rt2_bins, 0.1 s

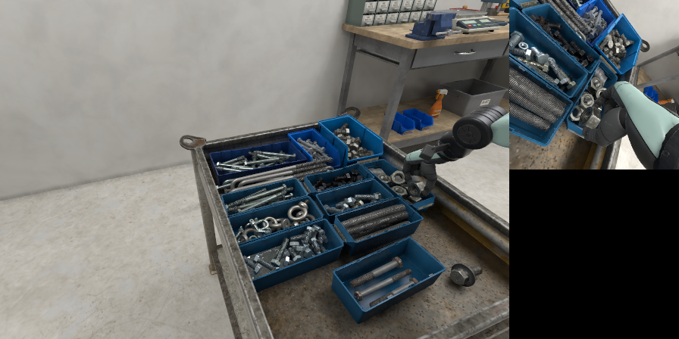R 815 31 99, -14 -11 -98, 99 1 -14, 23, tips 15 19 124, 15 69 125, 6 45 63, -11 43 56, -22 42 51. Camera 404 643 589, 77 -26 -59, -33 -94 -1

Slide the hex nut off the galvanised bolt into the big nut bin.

0 129 128 123 128 128 128 234 128 128 128 128 128 128 128 128 128 128 128 128 128 128 128
